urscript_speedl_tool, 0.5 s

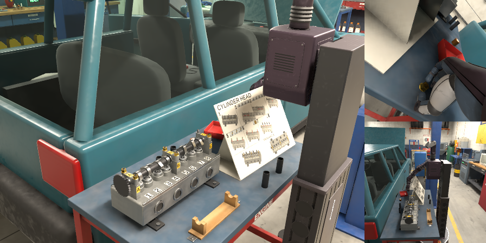R 324 761 1599, 0 100 0, -71 0 -70, 13, tips 14 21 91, 14 58 91, 5 36 62, -9 34 55, -18 33 50. Base. Camera 1559, 1 41 91, 100 -2 0

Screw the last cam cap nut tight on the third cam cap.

speedl(in_tool([0.000, 0.000, 0.000, 0.00, 0.00, 0.00]), a=5)
rq_move(236)
set_thumb([0.000, -0.006, 0.000])
set_index([0.003, -0.010, 0.000])
set_middle([0.000, 0.000, 0.000])
set_ring([0.000, 0.000, 0.000])
set_little([0.000, 0.000, 0.000])
set_base([0.000, 0.000, 0.000])
